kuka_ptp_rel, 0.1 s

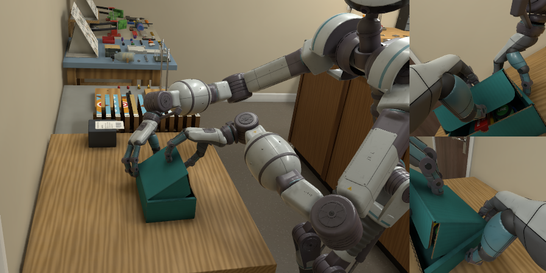R joints 65 38 -48 88 76 -52 -2, 779 -102 864, -12 35 -93, 81 57 11, 85, tips 22 6 153, 30 115 155, 6 109 155. L joints 64 30 -71 120 -19 -87 76, 685 -17 939, 56 2 -83, -83 -4 -56, 47, tips 21 -26 153, 29 -93 154, 6 -94 154. Torso joints 491. Base. Camera 949 1169 1610, -25 -87 -43, -97 24 9

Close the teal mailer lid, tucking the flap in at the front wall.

R: PTP_REL {A1 -0.01, A2 0.01, A3 0.02, A4 -0.04, A5 0.05, A6 0.01, A7 -0.06}
R: GRIP(71.1)
R: SET_thumb({thumb_x 0.1, thumb_y 3.0, thumb_z 0.0})
R: SET_index({index_x 0.0, index_y 1.0, index_z -0.1})
R: SET_middle({middle_x 0.0, middle_y -3.6, middle_z 0.0})
L: PTP_REL {A1 -0.66, A2 -0.03, A3 -0.40, A4 -0.11, A5 -1.38, A6 0.07, A7 0.58}
L: GRIP(31.5)
